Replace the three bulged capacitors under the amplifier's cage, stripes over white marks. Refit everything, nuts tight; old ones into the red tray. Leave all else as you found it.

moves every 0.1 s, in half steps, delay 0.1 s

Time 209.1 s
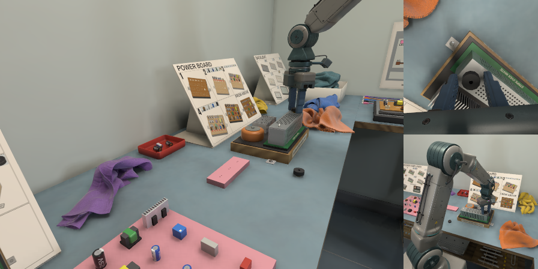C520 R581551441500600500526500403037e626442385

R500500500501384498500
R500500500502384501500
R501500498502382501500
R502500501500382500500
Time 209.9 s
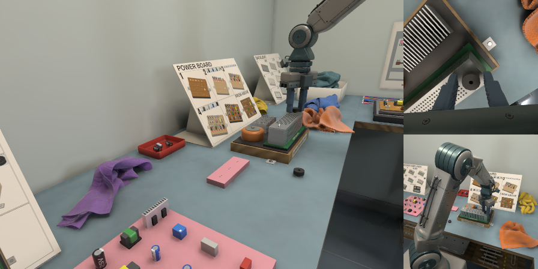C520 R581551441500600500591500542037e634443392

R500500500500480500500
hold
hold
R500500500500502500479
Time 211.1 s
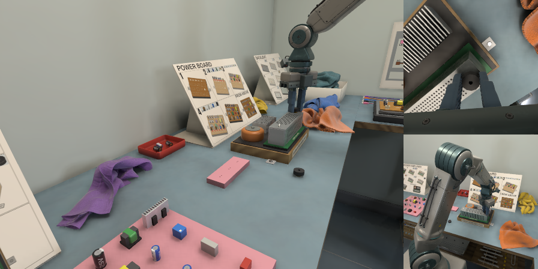C520 R581551441500600500598500521024e633443391

R500500500500612500500
R500500500500612500500
R500500500500614500500
R500500500500614500500
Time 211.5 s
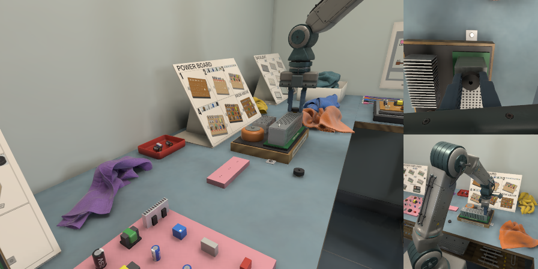C520 R581551441500600500582500442024e629442388

R500500500500612500500
R500500500500612500500
R500500500500614500500
R500500500500614500500
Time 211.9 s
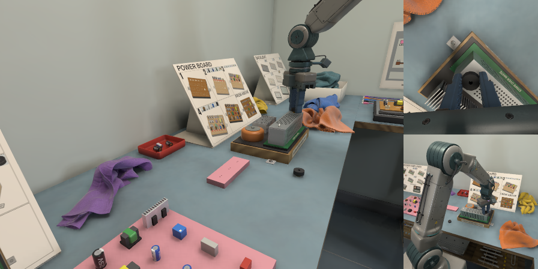C520 R581551441500600500512500401024e626442385

R500500500499612502500
R500500500499612502500
R500500500500614500500
R500500500500614500500
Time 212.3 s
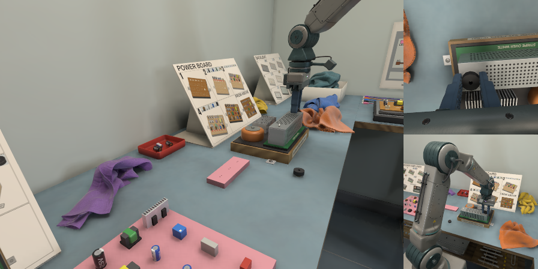C520 R581551441500600500434500425024e622441382

R500500500500612500500
R500500500499612502500
R500500500499614502500
R500500500500614500500
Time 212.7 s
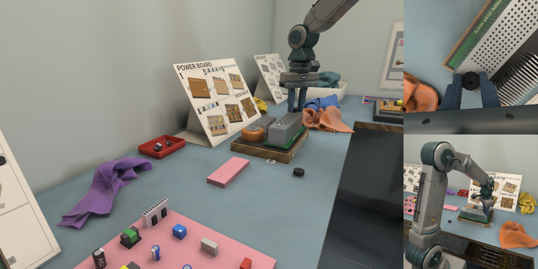C520 R581551441500600500400500499024e619442380

R500500500500612500500
R500500500500612500500
R500500500499612502500e488502493
R500500500499612502500
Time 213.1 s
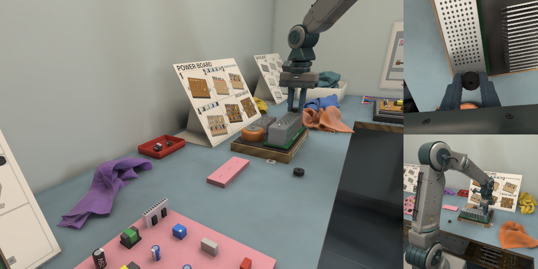C520 R581551441500600500432500573024e614442377

R500500500500614500500
R500500500498614499500
R500500500500612500500
R500500500500610500500
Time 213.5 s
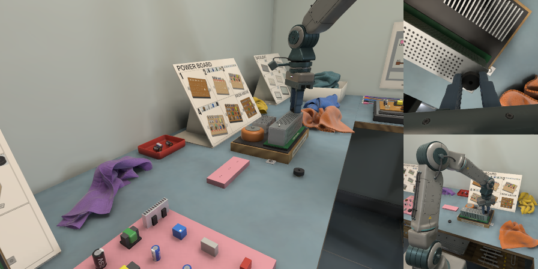C520 R581551441500600500509500600024e611443375

R500500500500600500500
R500500500500588500500
R500500500500574500500
R500500500500560500500
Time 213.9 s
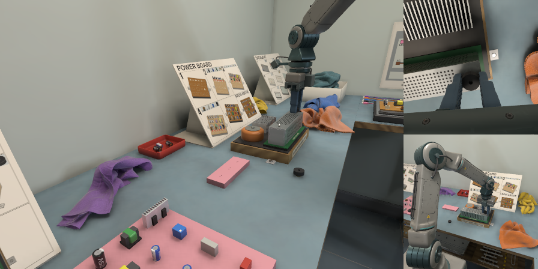C520 R581551441500600500571500570024e606444372

R500500500500548500500
R500500500500500500500
hold
hold
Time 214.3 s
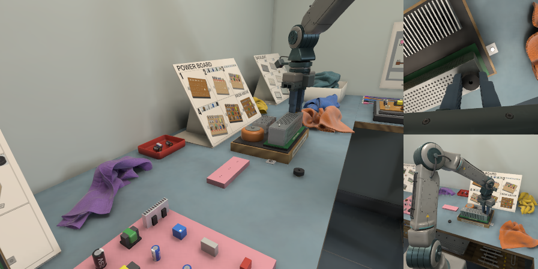C520 R581551441500600500582500557023e604445370

hold
hold
R500500500500498500515
R500500500500498500513
hold
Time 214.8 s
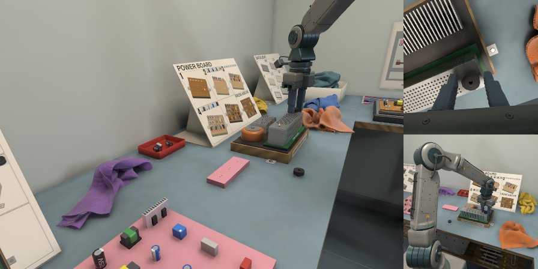C520 R581551441500600500582500558038e604445371

hold
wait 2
R500482500
R499464497
R496454484500492500500
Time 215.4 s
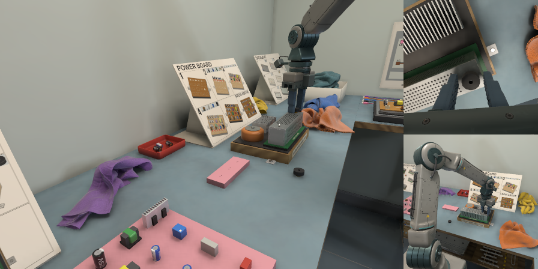C520 R581550441500600500581500558036e605444370

R489458465500480500500
R481474439500454500500
R477490423500428500500
R476498424500412500500
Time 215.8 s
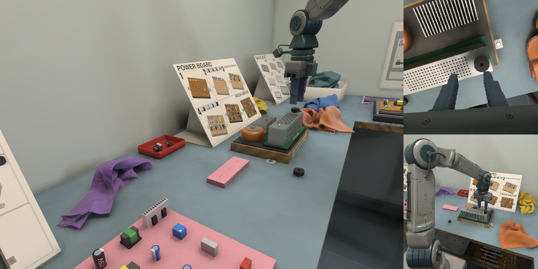C520 R578542433500600500570500571036e612440364

R479500431500404500500
R478500435500400500500
R480500436499400497500
R480500436501400498500
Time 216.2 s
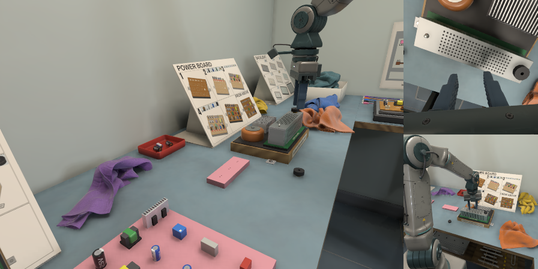C520 R574542418499600500508500600036e620436360

R479498438500400500500
R482498437497400501500
R480500436498400499500
R480502436500400500500
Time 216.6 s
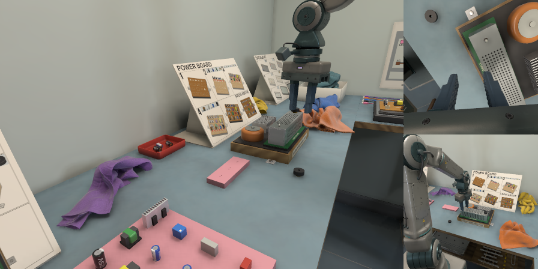C520 R569542405500600500438500578036e625435357

R480500436500400500500
R482502437500400500500
R479508438500400500500
R481520439500400500500
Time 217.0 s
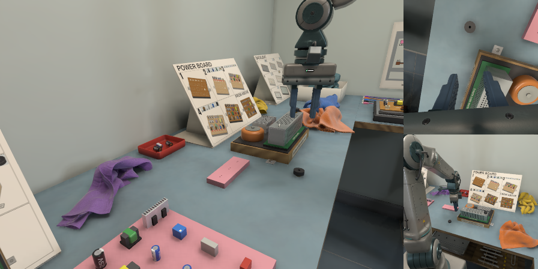C520 R565542391500600500401500516036e628434355

R482536442498402499500
R486560454498416499500
R490574470500434500500
R497566486500462500500
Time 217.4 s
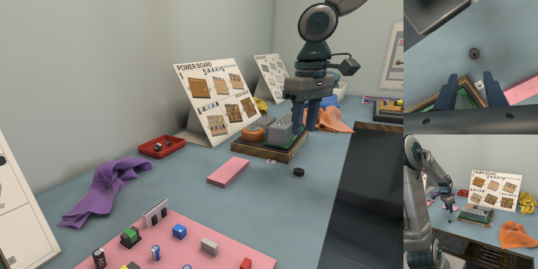C520 R561550379500600500414500448036e624435354

R499544497499484502500
R502520501
R500506500500500500500
hold
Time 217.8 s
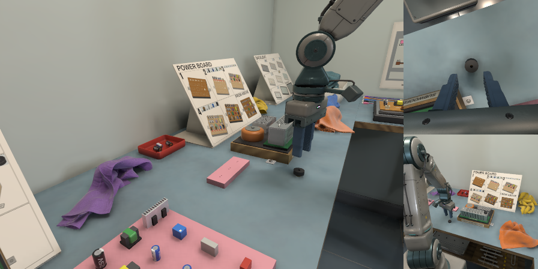C520 R561560378500600500425500433036e617437356

hold
R500510500500506500500
R500520500500512500500
R500528500500520500500
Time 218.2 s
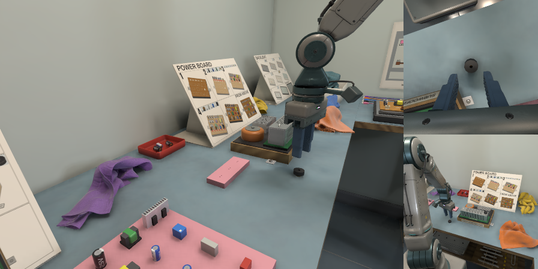C520 R561561378500600500424500435036e616437356

R500530500500528500500
R500536500500526500500
R500540500500520500500
R500536500500512500500
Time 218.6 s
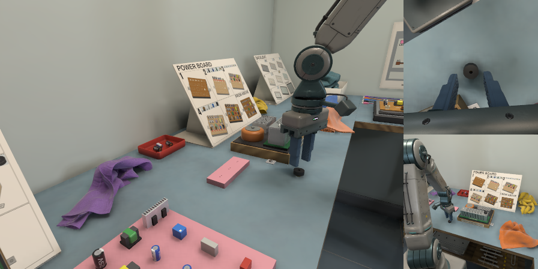C520 R560568378500600500414500449036e610440356

R500530500
R500516500
R500506500
hold
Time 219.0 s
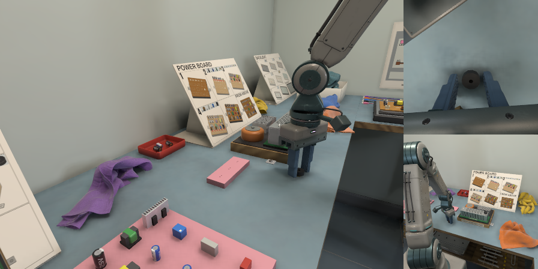C520 R560574378501600500412501453036e605442357

hold
R500498500500500500480
hold
R500500500
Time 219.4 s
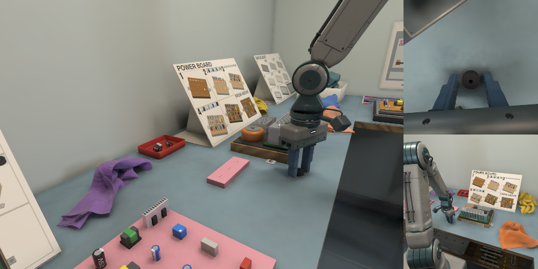C520 R560574378500600500412500453036e605442357

hold
hold
hold
hold
hold
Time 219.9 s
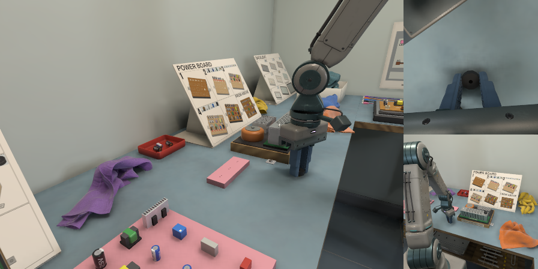C520 R560574378500600500412500453024e605442357

hold
R500500500500500500492
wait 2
R500482500
R500460500500498500500
R500438500500484500500
R500426500500464500500
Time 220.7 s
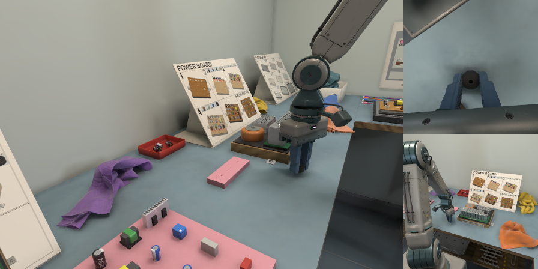C520 R560570378500600500412500453024e608441356

R502430501500436500500
R502442501500412500500
R499454502500402500500
R499460502500400500500
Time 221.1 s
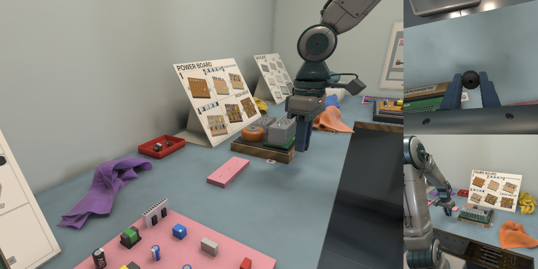C520 R560556378500600500441500420024e620436356

R499462506501400498500
R498464511501398498500
R498468515500398500500
R497470520500398500500
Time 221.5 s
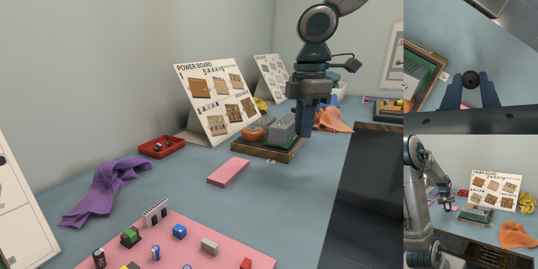C520 R560547379500600500511500401024e625435356

R497474524500400500500
R496478530500400500500
R495482532502398501500
R495488535502398501500
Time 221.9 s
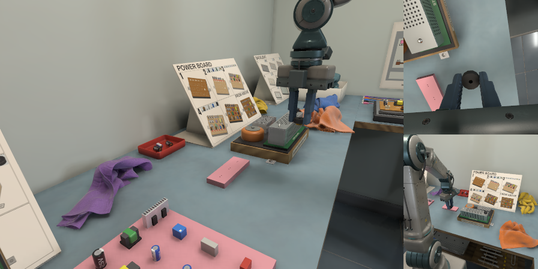C520 R559542384500600500576500435024e627434357

R494492536500398500500
R493496538500398500500
R495498539502400501500
R495500539502400501500e487506513
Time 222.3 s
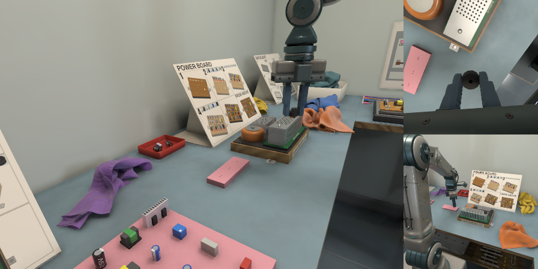C520 R558540392500600500600500504024e626435360

R492500547500404500500
R491500553500414500500
R493500550502442501500
R496500537502470501500
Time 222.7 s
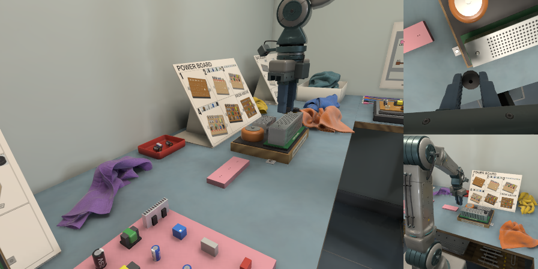C520 R557540401500600500574500567024e623436365

R496500518
R499500506500498500500
hold
hold
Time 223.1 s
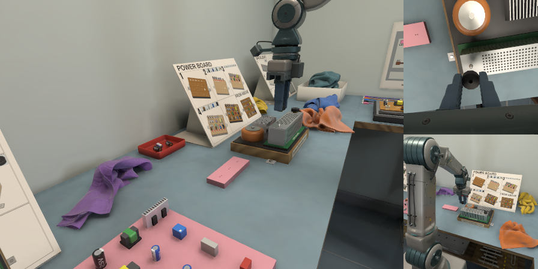C520 R556540406500600500564500576024e622437367

R500510500
R500522500
R500534500500498500500
R502540501
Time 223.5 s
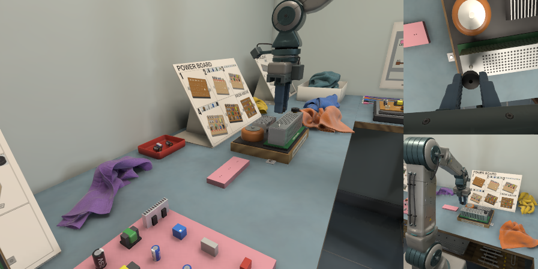C520 R556542406500600500565500576024e621438368

R502534501500500500500
R500522500
R500514500
R500510500
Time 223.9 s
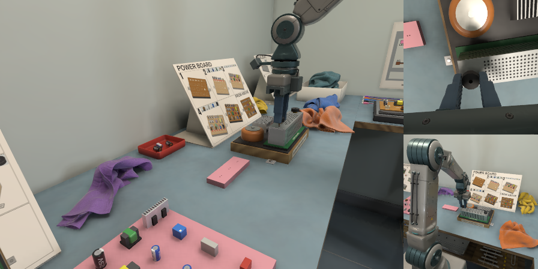C520 R556549406500600500564500577024e618439370

R500506500
hold
hold
R500502500500546500500
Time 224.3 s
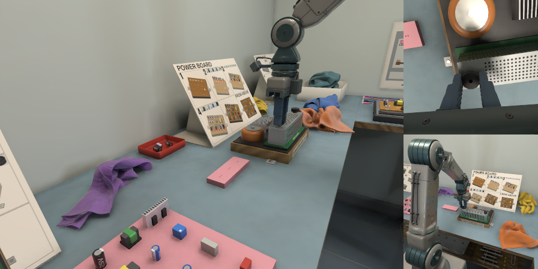C520 R556550406500600500564500577023e617439370

R500502500500594500500
R500502500500614500500
R500502500500614500500
R500502500499614502500
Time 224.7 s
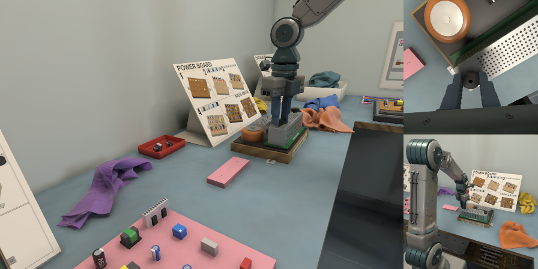C520 R556550406500600500594500533023e616439369

R502502501499616502500
R502502501500616500500e486500480
R502502501500616500500
R502502501500616500500
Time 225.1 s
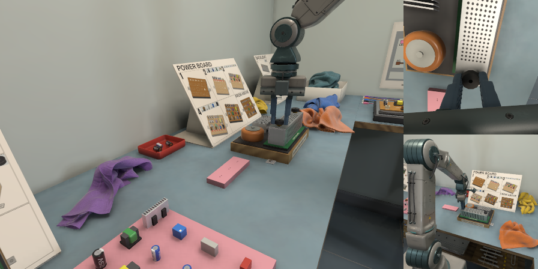C520 R556550406500600500588500452023e614439365

R503502499500616500500
R503502499500614500500
R503502499497614501500
R503502499497616501500
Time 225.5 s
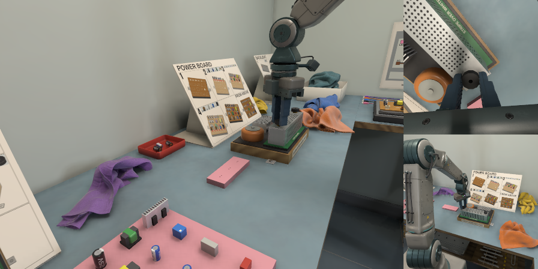C520 R556550407500600501523501403023e612440362

R503502499498616499500
R503502499498616499500e485504479
R503502499498614499500
R503502499500614500500
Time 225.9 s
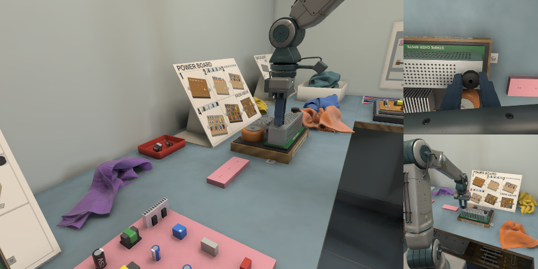C520 R556550407500600500442500419023e609440359

R503502499499616502500
R501502498497616501500
R501502498498616499500e481508474
R501502498500614500500
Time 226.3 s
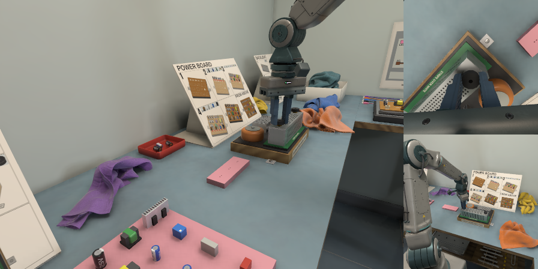C520 R556550407500600500401500489023e606441355

R501502498500614500500
R501502498500616500500
R501502498500616500500e473514467
R501502498500614500500
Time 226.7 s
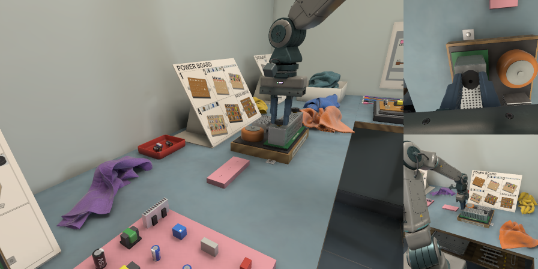C520 R556550407500600500426500567023e603443349

R501502498500614500500
R501502498499614502500
R501502498500616500500
R500502500500616500500e459532459
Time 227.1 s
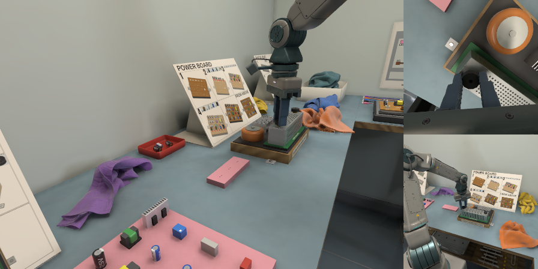C520 R556550407500600500500500600023e597447342

R500502500500606500500
R500502500500568500500
hold
hold
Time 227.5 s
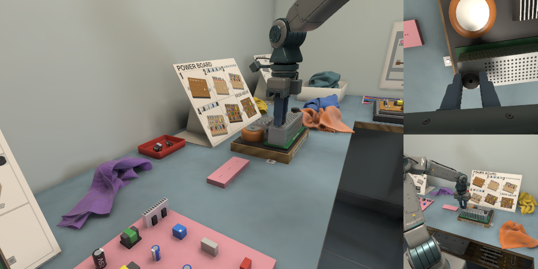C520 R556550406500600500565500576023e590452335

hold
R500502500500500500514
hold
hold
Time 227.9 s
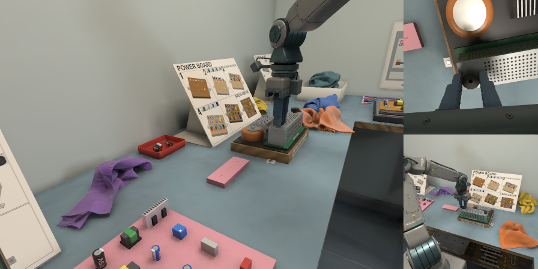C520 R556550406500600500567500574037e590452335

hold
R502500501500474500500
R500500500500428500500
R500498500500394500500
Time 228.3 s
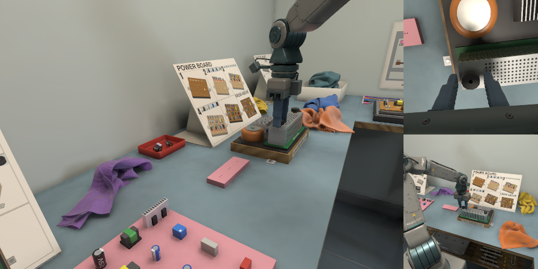C520 R556550406500600500555500583037e590452336

R500498500500384500500
R500498500500384500500
R500500500500382500500
R500500500500382500500
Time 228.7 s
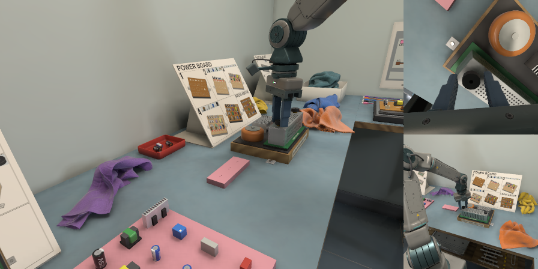C520 R556550406500600500474500597037e598446344

R500498500500382500500
R500498500500384500500
R500500500500384500500e518492525
R500500500500382500500
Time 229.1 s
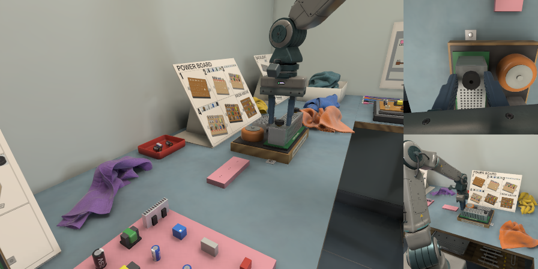C520 R556550406500600500409500542037e604442351

R500500500500382500500
R502500501500384500500
R502500501500384500500
R500500500500382500500
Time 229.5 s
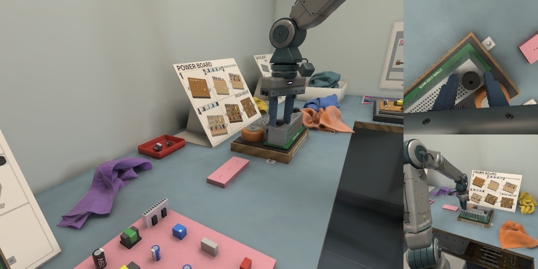C520 R556550406500600500409500458037e608441356

R500498500500382500500
R500498500501382498500
R500500500501384498500e507498511
R500500500500384500500
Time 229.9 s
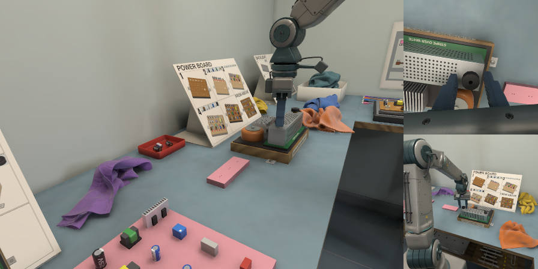C520 R556550406500600500474500403037e611440360

R500500500500382500500
R502500501500382500500
R500500500500382500500
R500500500500382500500
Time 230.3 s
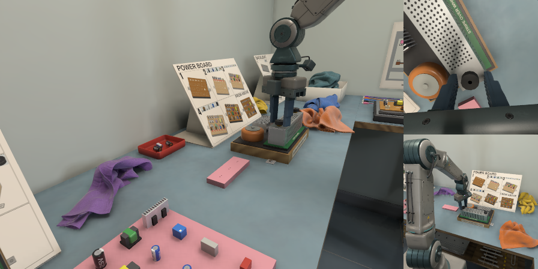C520 R556550406500600500557500418037e613440364

R500500500500384500500
R500500500500384500500
R500498500502382501500e508498510
R500498500501382503500
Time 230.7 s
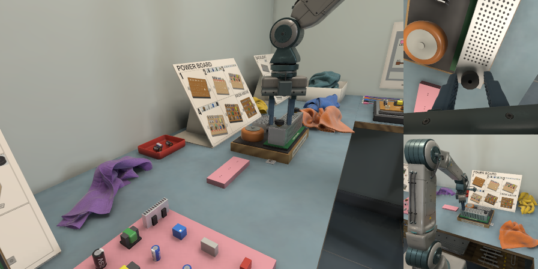C520 R556550406501600500600499490037e615439367

R500500500500382500500
R500500500500402500500
R500500500500434500500
R500500500500456500500
